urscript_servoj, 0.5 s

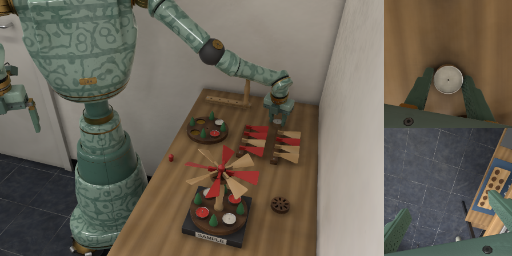R joints 100 38 -104 99 -114 96 -149, 469 -179 1100, 0 0 -100, 0 100 0, 110. L joints 48 33 111 39 91 70 32, 221 727 821, -14 16 -98, 74 67 0, 42. Torso joints 449. Base. Camera 1282 119 1631, -79 18 -59, 22 97 0
servoj([1.7500, 0.6578, -1.8143, 1.7206, -1.9970, 1.6707, -2.6035]) # right
rq_move(0) # right
servoj([0.8385, 0.5827, 1.9335, 0.6878, 1.5854, 1.2146, 0.5498]) # left
rq_move(158) # left
set_torso([0.449])
set_base([0.000, 0.000, 0.0000])

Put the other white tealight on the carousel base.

servoj([1.7495, 0.6588, -1.8144, 1.7196, -1.9966, 1.6701, -2.6052]) # right
servoj([0.9306, 0.5268, 1.9135, 0.8738, 1.5503, 1.3045, 0.5244]) # left
rq_move(175) # left
set_base([0.000, 0.000, 0.0001])
